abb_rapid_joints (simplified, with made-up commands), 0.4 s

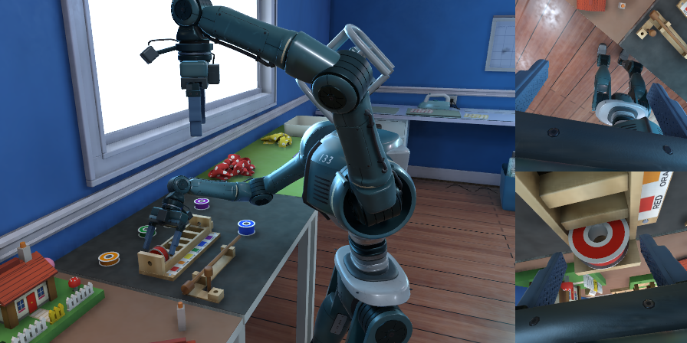R joints 44 26 -33 79 66 -76 140, 588 -129 70, 28 56 -78, -91 42 -2, 82. L joints 159 24 -137 65 -33 110 -155, 420 233 531, 0 0 -100, 0 -100 0, 110. Torso joints 481. Base. Camera 356 1055 694, -6 -95 -31, -100 7 -1
T_ROB_R: MoveAbsJ [44.3,26.1,-33.3,79.1,66.4,-75.6,139.8], v10, fine, tool0;
T_ROB_R: g_MoveTo 82.0;
T_ROB_L: MoveAbsJ [159.2,23.6,-137.3,65.5,-33.4,110.5,-154.7], v10, fine, tool0;
T_ROB_L: g_MoveTo 110.0;
Set_torso [481.1];
Set_base [0.0,0.0,0.0];

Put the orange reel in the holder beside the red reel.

T_ROB_R: MoveAbsJ [55.0,26.8,-39.7,76.8,65.0,-82.7,115.4], v150, fine, tool0;
Set_base [-0.2,0.0,0.0];
